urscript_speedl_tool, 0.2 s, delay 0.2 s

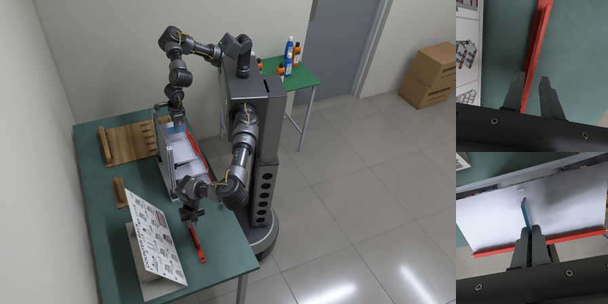R -221 1219 1349, -3 100 -1, -37 0 93, 3. L -126 1477 967, 0 100 0, 92 0 38, 22. Base. Camera 2428, 2 72 70, 100 -3 0

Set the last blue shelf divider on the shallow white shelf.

speedl(in_tool([0.000, -0.002, 0.011, 0.00, 0.00, 0.00]), a=5) # right
rq_move(255) # right
speedl(in_tool([0.000, 0.000, 0.000, 0.00, 0.00, 0.00]), a=5) # left
rq_move(203) # left
set_base([0.000, 0.000, 0.00])
